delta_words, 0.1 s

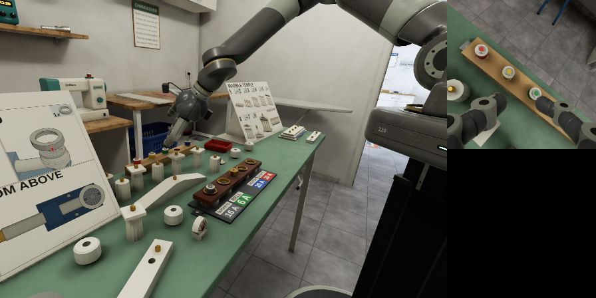R -159 232 718, -53 83 15, -5 -21 98, 35, tips 0 -30 176, 30 124 157, 0 28 178, -30 125 157. Base. Camera 340, 2 34 94, 100 -7 0

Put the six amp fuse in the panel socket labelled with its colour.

R left 21 down 17 away 29 tipnear 6 cw 2 tipleft 1 close 1t500500500i500501500m500501500r500500500 B500500500
